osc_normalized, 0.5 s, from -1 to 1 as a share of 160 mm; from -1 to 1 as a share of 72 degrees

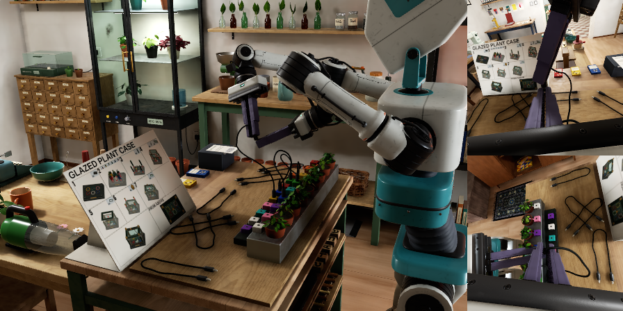R 523 43 278, -31 45 -84, 90 -16 -42, 12. L 498 39 247, 87 16 -47, 15 -99 -6, 4. Base. Camera -57 1386 721, 41 -85 -33, -90 -43 -3

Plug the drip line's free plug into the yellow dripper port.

[0.004, -0.003, 0.006, 0.000, 0.000, 0.000, 1.00, -0.009, -0.003, -0.001, 0.000, 0.000, 0.000, 0.63, 0.000, 0.000, 0.000]
